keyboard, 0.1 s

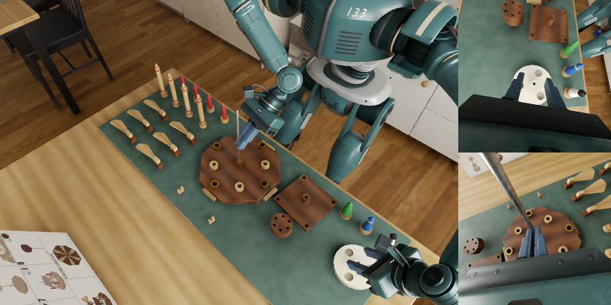R -1 704 569, -60 71 -38, -55 -1 84, 4. L 262 759 271, -33 78 53, 84 -1 54, 42. Base. Camera 833, -4 79 61, 100 5 0

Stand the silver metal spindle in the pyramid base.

R> z20
